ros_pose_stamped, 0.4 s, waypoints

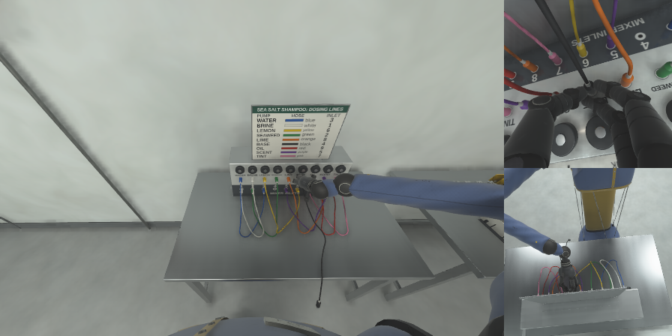R 782 -303 1040, 77 -3 -63, 24 94 25, 0, tips 0 -12 176, 15 18 178, -15 -1 175. Base. Camera 138 -10 1746, 73 -1 -68, -1 -100 -1
pose: {position: {x: 0.7825, y: -0.3034, z: 1.0397}, orientation: {x: 0.162, y: 0.889, z: 0.061, w: 0.424}}
gripper: {position: 0.0000}
thumb: {thumb_x: 0.0000, thumb_y: -0.0124, thumb_z: 0.1756}
index: {index_x: 0.0152, index_y: 0.0180, index_z: 0.1784}
middle: {middle_x: -0.0152, middle_y: -0.0015, middle_z: 0.1750}
base: {forward: 0.0000, left: 0.0000, turn_left: 0.000}

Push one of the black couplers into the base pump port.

pose: {position: {x: 0.7910, y: -0.3037, z: 1.0401}, orientation: {x: 0.162, y: 0.888, z: 0.061, w: 0.425}}
thumb: {thumb_x: 0.0000, thumb_y: 0.0091, thumb_z: 0.1642}
index: {index_x: 0.0152, index_y: -0.0030, index_z: 0.1693}
middle: {middle_x: -0.0152, middle_y: -0.0129, middle_z: 0.1688}
base: {forward: 0.0000, left: -0.0001, turn_left: 0.000}
